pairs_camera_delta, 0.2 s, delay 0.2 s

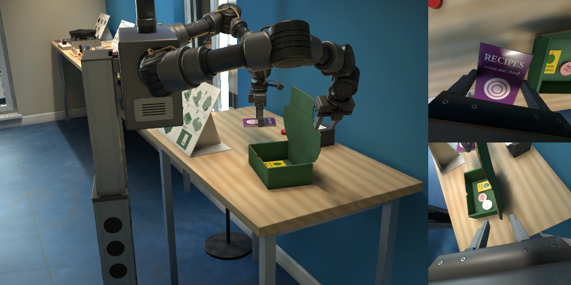R 353 -56 1574, -11 58 80, 98 -6 18, 44. L 184 -91 1998, 4 94 35, -2 35 -94, 94. Base. Camera 739, -3 -94 -34

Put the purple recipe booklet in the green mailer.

R: position x=+0 y=+1 z=+0 | L: position x=-12 y=+32 z=-84 rotation rx=+1.0 ry=+32.2 rz=+12.0 grip=-10 | base forward=+0 left=+0 turn_left=+0.0
